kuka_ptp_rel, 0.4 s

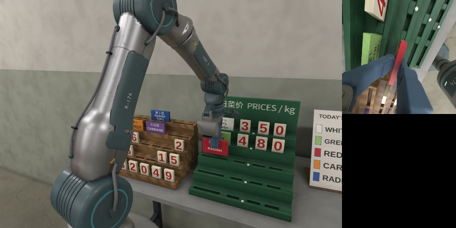R joints 14 24 108 2 44 -105, 539 -125 170, 7 0 -100, -100 2 -7, 11. Torso joints 138. Base. Camera -222 -318 593, 84 42 -35, 42 -90 -6

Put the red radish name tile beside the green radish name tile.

PTP_REL {A1 -0.17, A2 0.15, A3 0.04, A4 -0.01, A5 -0.19, A6 0.18}
GRIP(0.0)
